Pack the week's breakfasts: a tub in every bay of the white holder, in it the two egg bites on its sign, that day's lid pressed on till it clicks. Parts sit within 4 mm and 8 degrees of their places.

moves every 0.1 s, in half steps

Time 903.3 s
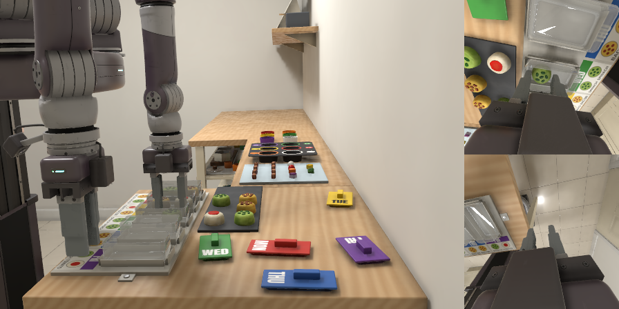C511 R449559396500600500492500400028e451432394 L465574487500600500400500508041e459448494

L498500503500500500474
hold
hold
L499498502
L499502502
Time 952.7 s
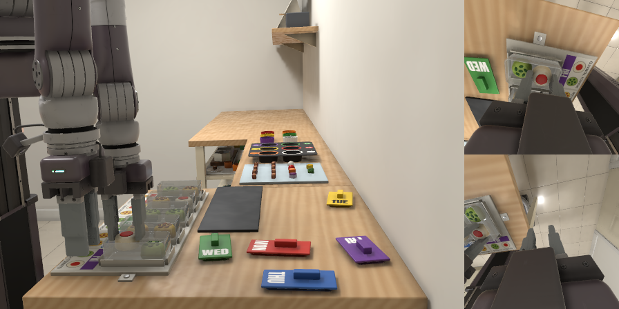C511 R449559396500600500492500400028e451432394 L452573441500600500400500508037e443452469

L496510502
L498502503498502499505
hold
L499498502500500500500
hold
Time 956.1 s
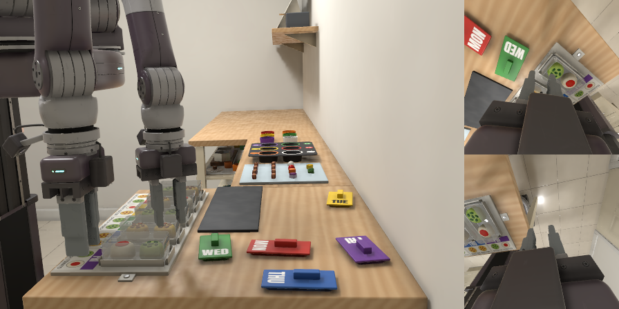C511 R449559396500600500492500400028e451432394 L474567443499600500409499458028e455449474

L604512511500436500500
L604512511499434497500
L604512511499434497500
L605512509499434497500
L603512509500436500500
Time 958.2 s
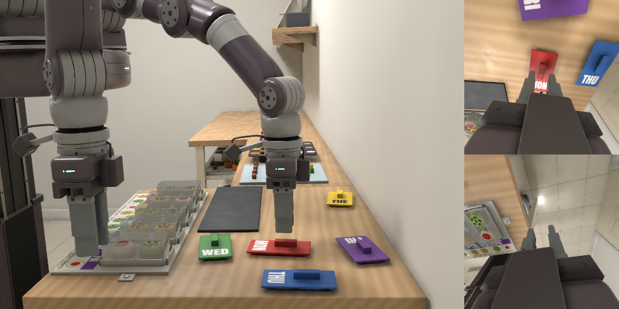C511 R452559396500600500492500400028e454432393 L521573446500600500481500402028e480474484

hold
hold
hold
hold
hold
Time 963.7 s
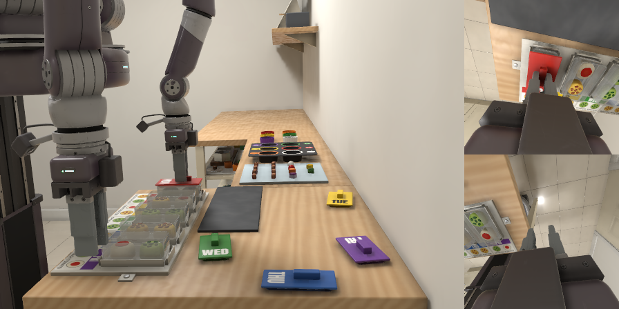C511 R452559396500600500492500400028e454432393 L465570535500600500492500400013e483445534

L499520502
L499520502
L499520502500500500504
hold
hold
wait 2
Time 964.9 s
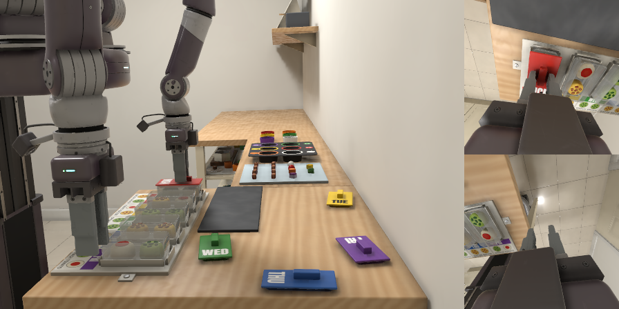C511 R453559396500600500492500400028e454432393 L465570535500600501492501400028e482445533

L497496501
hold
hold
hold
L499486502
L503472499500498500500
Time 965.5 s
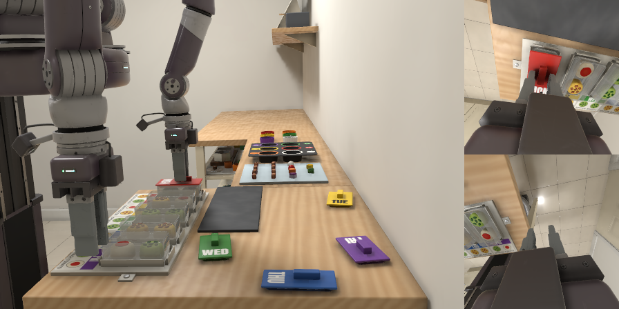C511 R453559396500600500492500400028e454432393 L465568535500600501492501400028e482443533

L521470497500488500500
L545476494499478502500
L576490489497466501500
L597504486498456499497
L607510486500452500500
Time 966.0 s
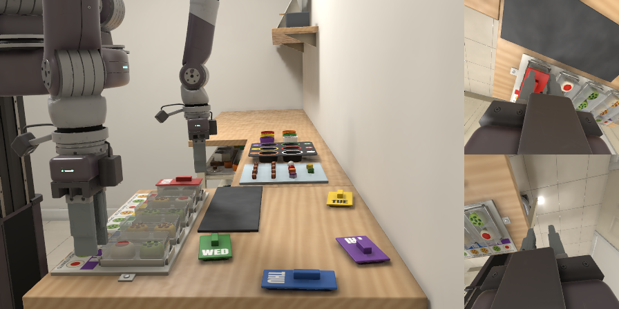C511 R452559396500600500492500400028e454432393 L481564532500600500516500401028e483437532

L605510484500452500500
L583508489498462499500
L559504492499472497500
L548502494501478498500
L548504494501478498500
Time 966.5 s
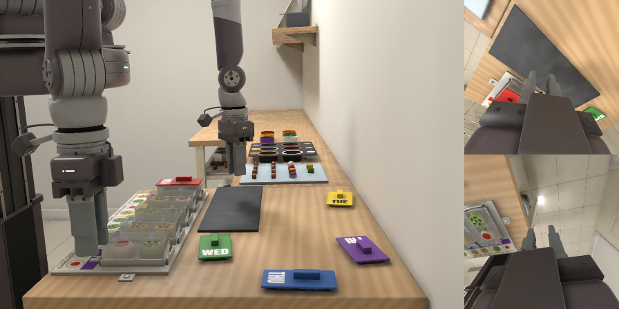C511 R452559396500600500492500400028e454432393 L502566530500600500547500412025e489440531

L549504492498478499500
L543504493498480499500
L539504495500482500500
L539504495501482498500
L541502494501480498500
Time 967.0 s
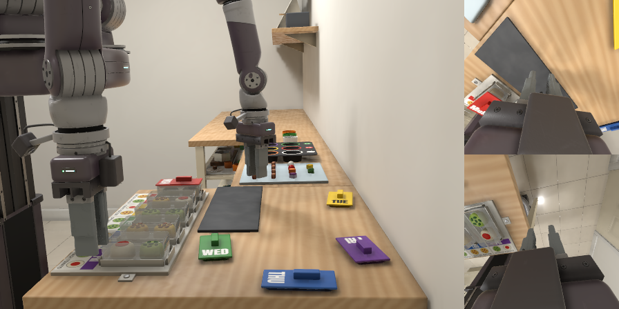C511 R453559396500600500492500400028e454432393 L514568528500600500563501422025e492444530

L553504493498474499500
L580508489498462499500
L599510486500454500500
L608510484500452500500
L605510484499452497500
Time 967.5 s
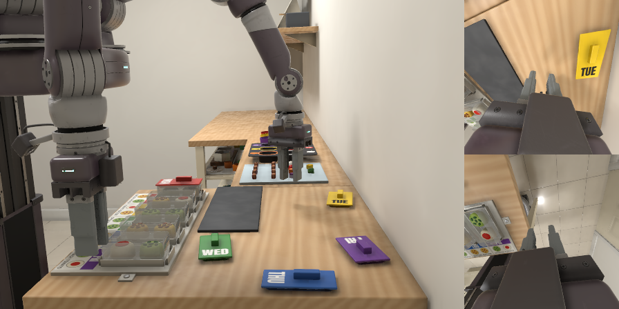C511 R453559396500600500492500400028e454432393 L536570525499600501586501449025e498455529

L597510486499456497500e536560493
L578506488499464497500
L556504492498472499500
L534502496499484497500
L512500501499494497500
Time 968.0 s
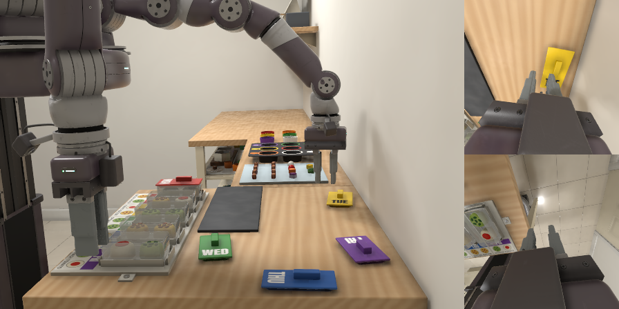C511 R453559396500600500492500400028e453432393 L554573522499600500597501475025e502470528

hold
hold
hold
B503500500
B511500500
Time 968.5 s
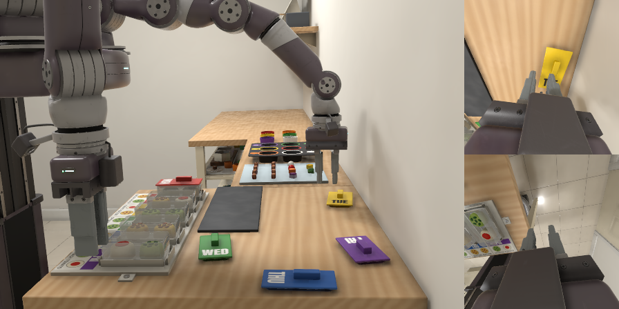C511 R453559396500600500492500400028e454432393 L555572522500600500597500476025e502470528

B519500500
B519500500
B511500500
hold
hold
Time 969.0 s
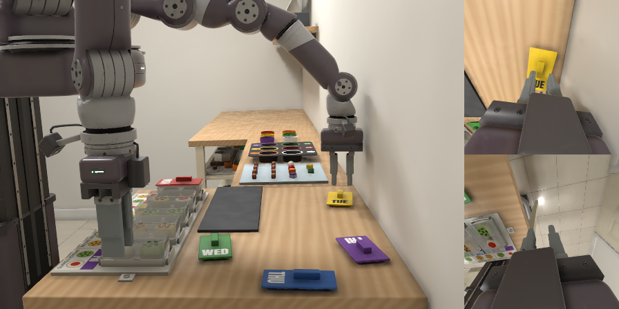C511 R461559395499600500492500400028e460432393 L563574521499600500597501476025e509469528

hold
hold
hold
hold
hold
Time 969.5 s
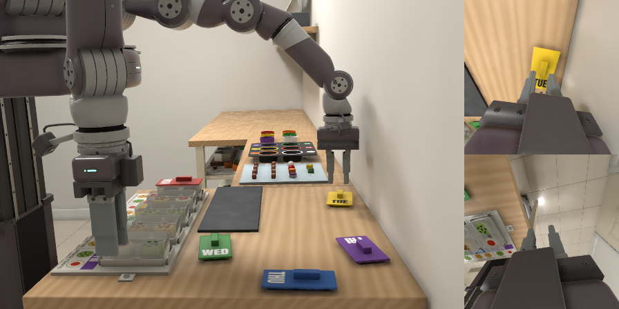C511 R460559395500600500492500400028e460432393 L562573521500600500597500476025e509470528

hold
hold
hold
L498506503
L498516503
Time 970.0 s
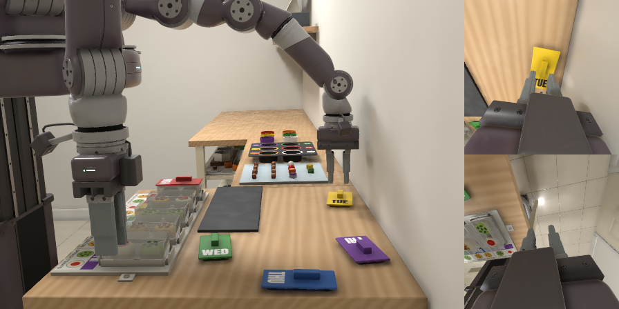C511 R459559395500600500492500400028e460432393 L561573522500600500597500476025e509470528

L498526503
L496532502
L496528502
L499518502
L499508502
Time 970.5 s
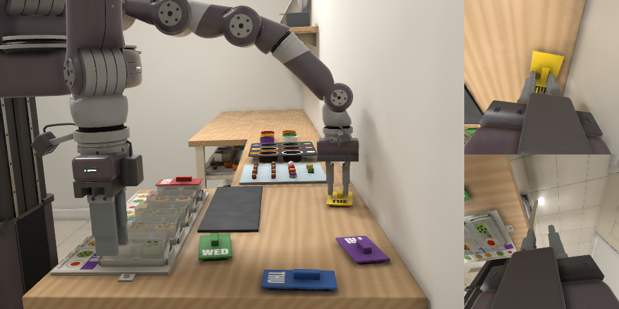C511 R459559395500600500492500400028e460432393 L561580522500600500597500476025e507479528

hold
hold
hold
L497498501500500500485
hold
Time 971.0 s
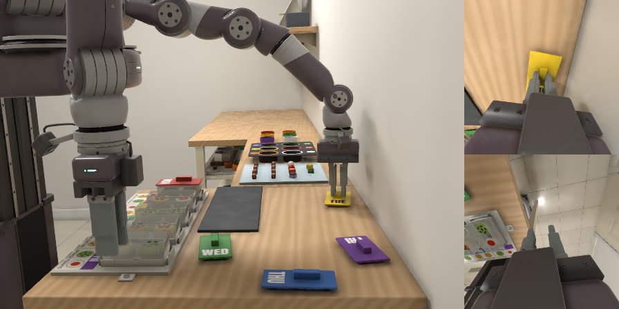C511 R459559395500600500492500400028e460432393 L561581522500600500597500476013e507479528

hold
L498498503500500500495
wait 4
L497484501
L493470500500502500500
L472462498500510500500
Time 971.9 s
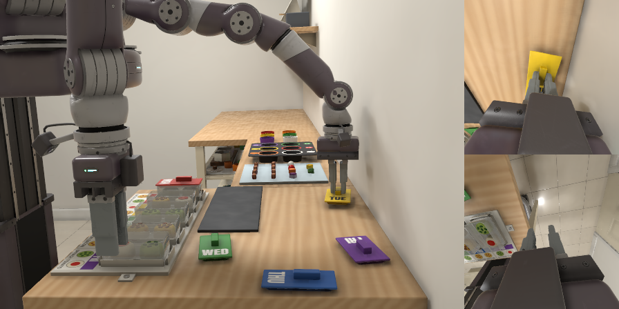C511 R459559395500600500492500400028e460432393 L561578522500600500597500475013e508475528

L446462497500522500500
L421468495500530500500
L408480493499536502500
L404486492501538503500
L404488492501540503500
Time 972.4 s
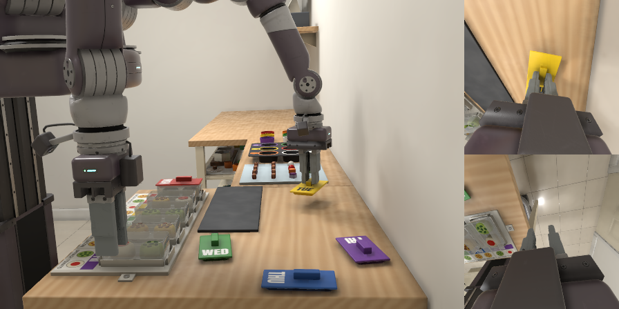C511 R459559395500600500492500400028e460432393 L542571519501600500587499450013e507453525

L402488494500540500500
L404488492500538500500
L404488492501538503500
L404488492501540503500
L404488492499540502500
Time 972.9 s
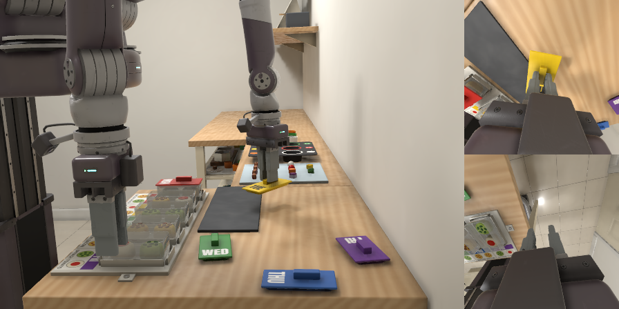C511 R459559395500600500492500400028e460432393 L517568517500600500563500423013e503442520

L404488492500538500500
L405488493500538500500
L405490493502538501500
L404490492499538502500
L405488493499538502500
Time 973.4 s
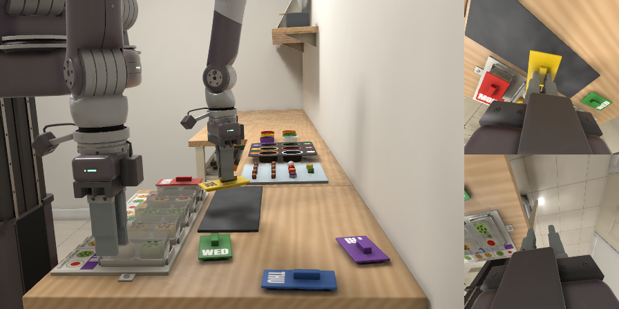C511 R459559395500600500492500400028e460432393 L491565514501600500532500405013e497438511

L406488492499538502500
L405490493500538500500
L408492493500538500500
L415498493499534502500
L437508496499524502500
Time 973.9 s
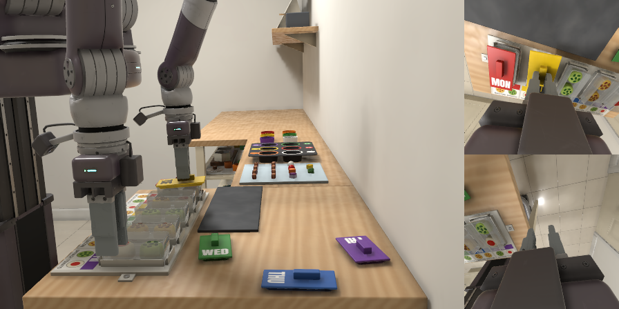C511 R459559395500600500492500400028e460432393 L468563511501600500498500400013e488441497

L464514500499514502500
L484510502
L496504502
hold
hold
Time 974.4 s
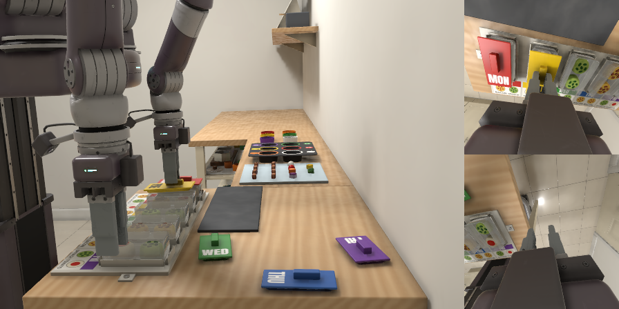C511 R459559395500600500492500400028e461432393 L463565511500600500492500400013e486444493

hold
L501504503
L502512504
L502516504
L499514504
L499514502
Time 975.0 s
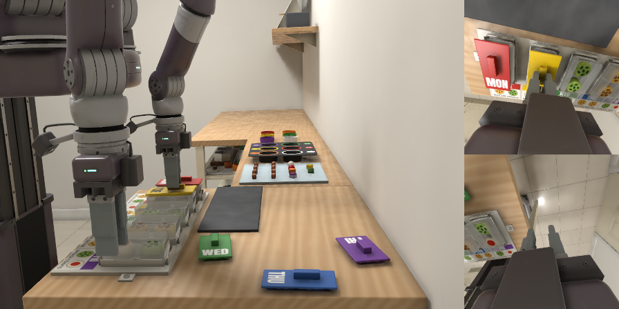C511 R459559395500600500492500400028e460432393 L464568511500600500492500400013e487448494

L497514501
L499518502
L499520502
L496520502
hold
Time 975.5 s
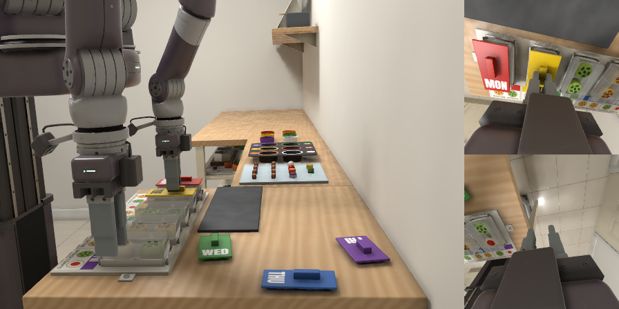C511 R459559395500600500492500400028e461432393 L464569511500600500492500400013e488449494

hold
L498506503
L498496503
L496494502
L497494501500502500515
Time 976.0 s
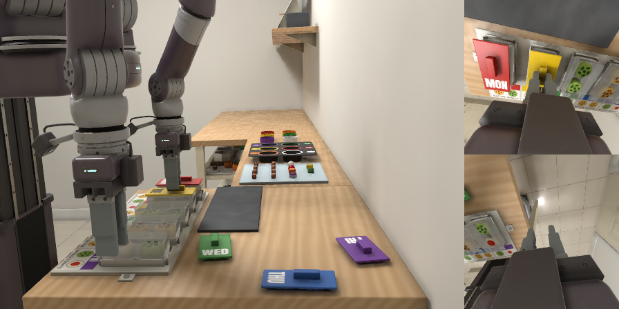C511 R459559395500600500492500400028e460432393 L464568511500600500492500400013e487448494

hold
L498496503500500500500
hold
hold
L499500502
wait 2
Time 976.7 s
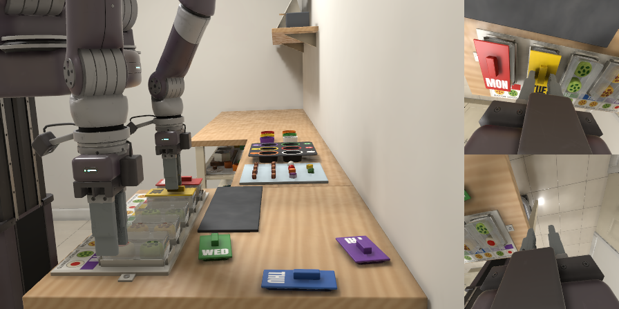C511 R459559395500600500492500400028e460432393 L464568511500600500492500400028e487448493

R511500505 L501486506
R526504508 L506472516
R550510515 L521464541
R573514521500502500500 L536466568
R590516525 L547476588
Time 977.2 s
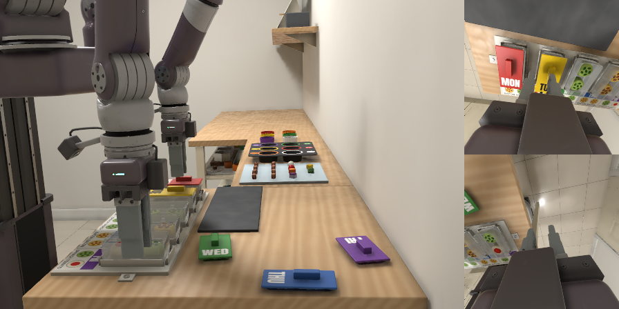C511 R469561398499600500492500400028e469434398 L468561519500600499492499400028e494440508

R596516527498502499500 L551486595503500499540
R596518527498502499500 L551490595503500499540
R595518524500504500500 L545492586503500499540
R595518521 L534494564501500498526
R597518520498502499500 L521496541
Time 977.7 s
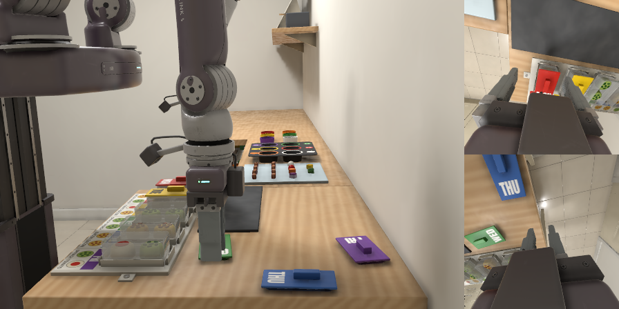C511 R495566405499600500489500401028e484441410 L479559541500600499492499400094e499434543

R599518522 L510498521
R598518523499502497500
R592518521501502498500
R583516520501502498500
R560510514
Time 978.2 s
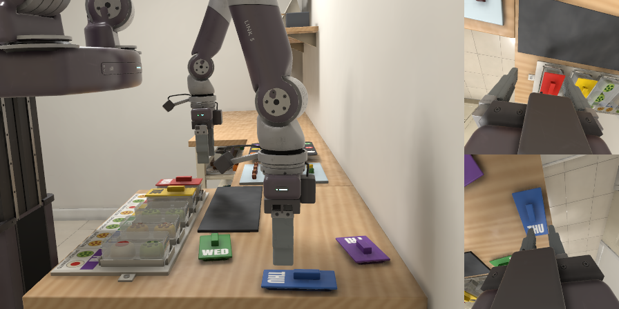C511 R520572411499600500488500401028e493451419 L481559543500600500492500400094e498434546

R537506510499502497500
R515502506
R504498501
hold
hold
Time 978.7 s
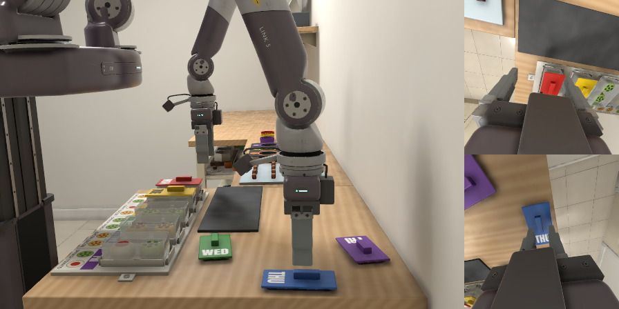C511 R525573413500600500487500401028e494454421 L481559543500600500492500400094e498434546

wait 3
R498498499
hold
R498498499
hold
hold
R499512504
R500526507500498500500
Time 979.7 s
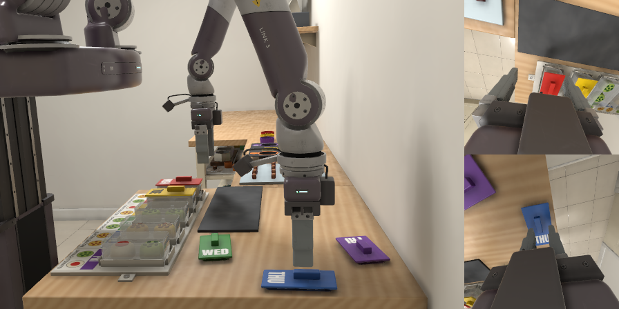C511 R525574413500600500487500401028e495455421 L481559543500600500492500400094e498434546

R500534507
R499530504
R499518502
hold
hold
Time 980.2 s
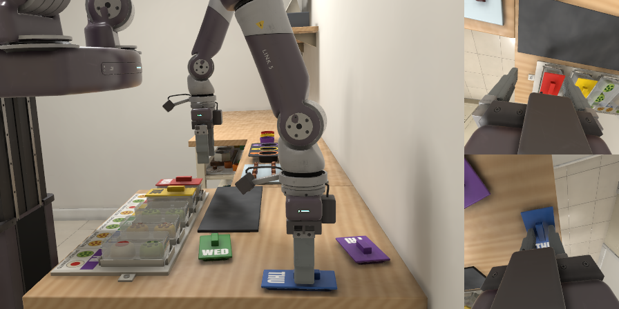C511 R526580414500600500488500401028e495461422 L481559543500600500492500400094e498434546

R497498501500500500481
R497498501
hold
hold
hold
R497498501500500500495
R497498501500500500504
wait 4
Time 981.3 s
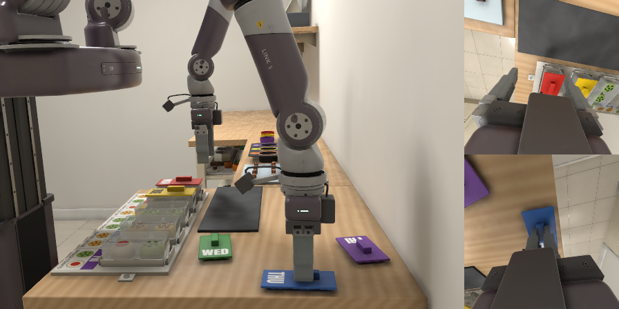C511 R526580414500600500488500401013e495461422 L481559543500600500492500400094e498434546

R496484502
R491468506
R475448519
R454440536
R431450555
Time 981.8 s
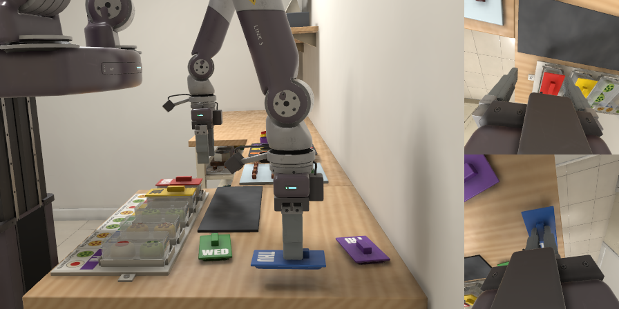C511 R521571417500600500487500401013e494449424 L481559543500600500492500400094e498434546

R416468566502498501500
R411482570
R411488570502498501500
R408492571
R409492569499498502500
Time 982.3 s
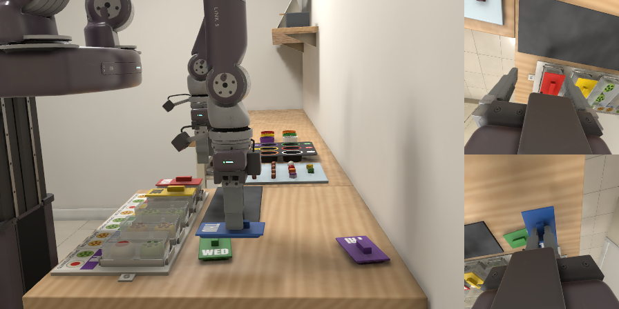C511 R498566435500600500489500401013e490439435 L481559543500600500492500400094e498434546

R409490569
R408490571502498501500
R410490572
R410492572502498501500
R412496568502496501500
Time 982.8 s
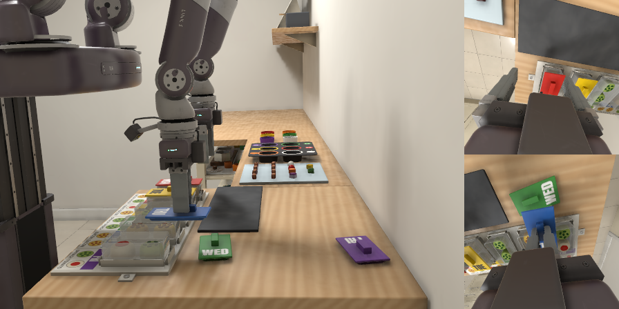C511 R474563453500600499491499400013e484437455 L481559543500600500492500400094e498434546

R419502561
R439510543
R464514524 L498498499
R486510510
R494504501
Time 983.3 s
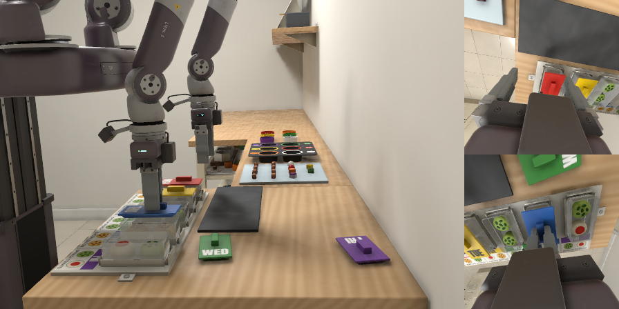C511 R461565463500600499492499400013e478442471 L481559544500600500492500400094e498434546

hold
hold
hold
R496506502
R494512501
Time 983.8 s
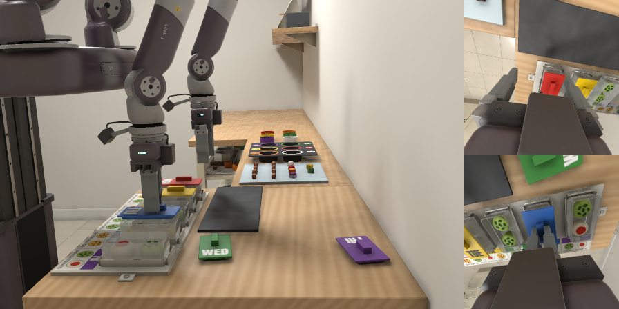C511 R460567463500600500492500400013e478442472 L481559543500600500492500400094e498434546

R494516501
R497516501
R498516499
R498514499
R498518499
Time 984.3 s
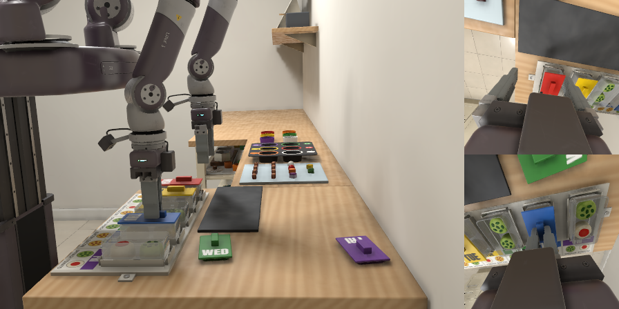C511 R460570463500600500492500400013e479446472 L481559544500600500492500400094e498434546

R498522499
hold
hold
R498520499
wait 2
R498506499
